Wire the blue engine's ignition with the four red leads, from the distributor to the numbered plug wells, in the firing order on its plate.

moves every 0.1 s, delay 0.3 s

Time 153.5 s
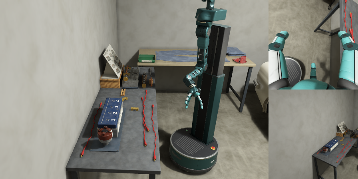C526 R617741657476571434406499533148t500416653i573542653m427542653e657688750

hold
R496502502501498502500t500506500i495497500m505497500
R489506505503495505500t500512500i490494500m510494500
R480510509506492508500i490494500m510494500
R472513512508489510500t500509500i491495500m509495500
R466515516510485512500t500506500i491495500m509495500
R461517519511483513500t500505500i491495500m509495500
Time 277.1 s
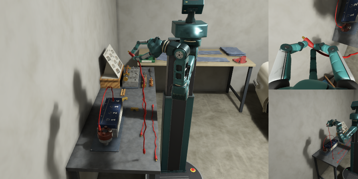C526 R501592533416547527535585460015t500473652i509505650m491505650e562643529

R495508509502503497500
R490516517503505494500t500499501
R485524524505508491500t500501501
R481530531505510489500
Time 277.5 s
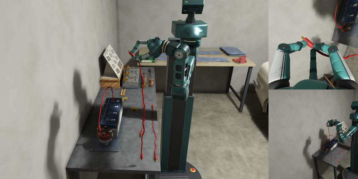C526 R501593534417548528535585461017t500470651i509505650m491505650e562643529

R478534537504511488500
R477537541502512487500t500501500
R478538544500513488500t500502500
R480537545497512490500t500503499
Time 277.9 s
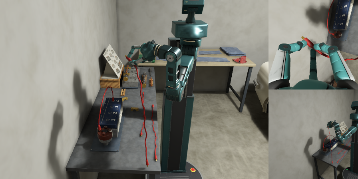C526 R495603545427556540542582461017t500470652i509505650m491505650e555647534

R481537546495512491500t500504499
R481537547494512491500t500504499
R482536548493512492500
R484536549493512492500t500501500
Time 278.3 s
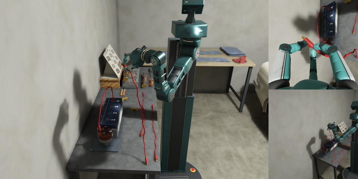C526 R487619564445567550547574452016t500472652i509505650m491505650e544654545

R486536549492512493500t500497500
R487535550492512493500t500495501
R489535551492512494500t500493501
R491534552491512494500t500494501
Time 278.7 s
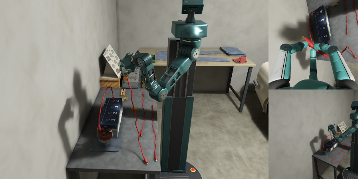C526 R481634584462577551545563437014t500474652i509505650m491505650e535660560

R493534552491512495500t500497500
R495534553491512495500t500502500
R497534553491512495500
R499533553490511496500t500503500
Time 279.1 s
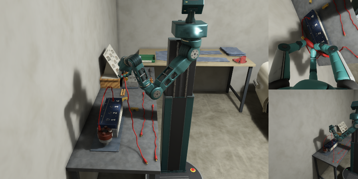C526 R478649605477586545538551423019t500467653i509505650m491505650e530665576

R501533553490511496500t500502500
R503533554490511496500
R505532554490511497500t500502500
R506533554489511497500t500503499
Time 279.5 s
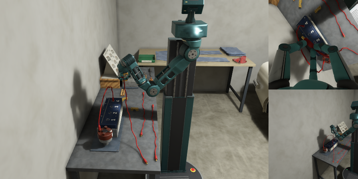C526 R478664626489593535527537411017t500469653i509505650m491505650e528669593

R505533554488512497500t500504499
R502532551487513498500
R495528545484515500500t500503499
R486524536482516502500t500501499
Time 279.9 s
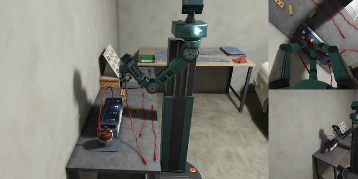C526 R481679651500598519511519403016t500472652i509505650m491505650e531671614

R479518525480517503500t500499499
R476513516480517504500t500496500
R475507509480518506500t500495501
R475505504480519507500t500495502
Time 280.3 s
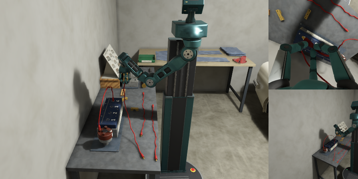C526 R479689665500600498492498400014t500474651i509505650m491505650e530667625

R476504499482520508500t500498501
R476505494483521509500t500501500
R478507488485522510500t500502500
R479511483487523510500t500502500
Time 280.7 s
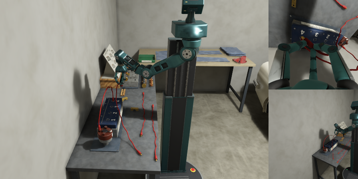C526 R468692668487595471469468410018t500468652i509505650m491505650e525655637

R483519477489524509500t500502500
R485527475491525508500t500503500
R490534476494524506500t500504499
R493535478496522505500t500505499
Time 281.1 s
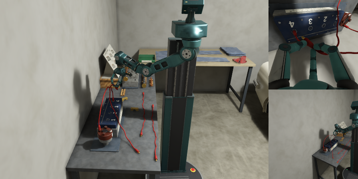C526 R457697661461583461447445435017t500470653i509505650m491505650e526655639

R495532482497519504500
R497527487497515503500t500501499
R498521491498511503500t500498500
R499513494499507502500t500495500
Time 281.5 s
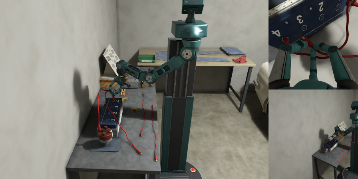C526 R453709653445578469436437455014t500474652i509505650m491505650e530664634

R500506497t500493501
R500501500500501500500t500493501
Rt500498501
R500500500t500502500
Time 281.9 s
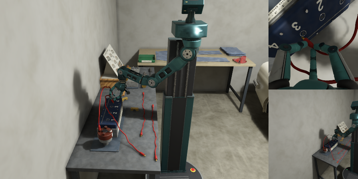C526 R452717650439575476433434466016t500471652i509505650m491505650e534670629

hold
Rt500503500
hold
Rt500510500
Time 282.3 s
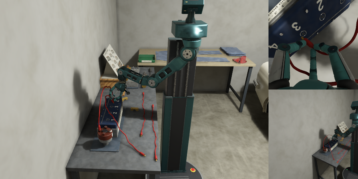C526 R452717650439575476432434466018t500468653i509505650m491505650e534670629

Rt500518501
Rt500515502
Rt500515501
Rt500519496
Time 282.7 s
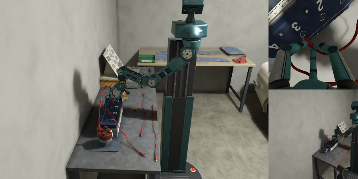C526 R452717650439575476432435466014t500474653i509505650m491505650e534670629

Rt500518493
Rt500513490
Rt500496495
Rt500487497
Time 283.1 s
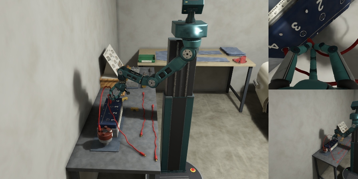C526 R452717650439575476432435466004t500490655i509505650m491505650e534670629

Rt500487496
Rt500488501
Rt500499503
Rt500503504
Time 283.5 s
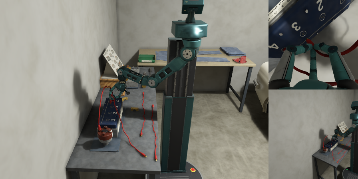C526 R452717650439575476432434466007t500485650i509505650m491505650e534670629

Rt500505502
Rt500504501
hold
hold
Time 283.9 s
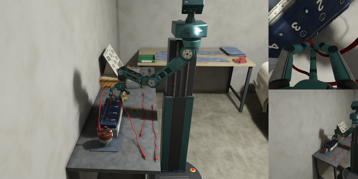C526 R452717650439575476432434466010t500481652i509505650m491505650e534670629

hold
hold
hold
hold
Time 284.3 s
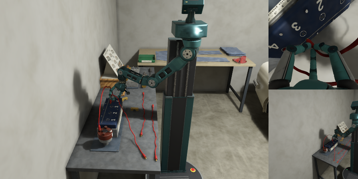C526 R452717650439575476432434466008t500484653i509505650m491505650e534670629

hold
hold
R500502501498500496500
R500504501496500492500
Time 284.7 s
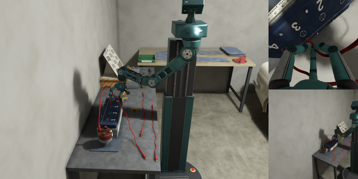C526 R452717650439575476432434466008t500484653i509505650m491505650e534670629

R500505502495500490500
R501506502495499490500
R501506501496499493500
R501506500
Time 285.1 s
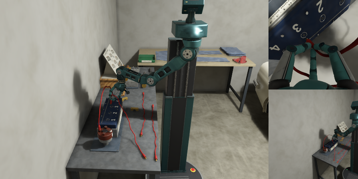C526 R452718650445579473427439469008t500484653i509505650m491505650e530665631

R501507500
R501508500
R500510500
R499511500
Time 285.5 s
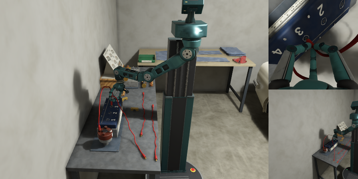C526 R453721650450581469424442471008t500484653i509505650m491505650e527660633

R500513499
R500514499
R501516498
R501518498i483490488
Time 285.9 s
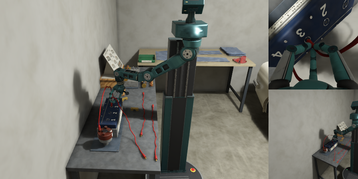C526 R452724650450581469424442471008t500484653i509505650m491505650e527660634

R501515498
R502513499m517490489
R502507499m517490488
R502501499
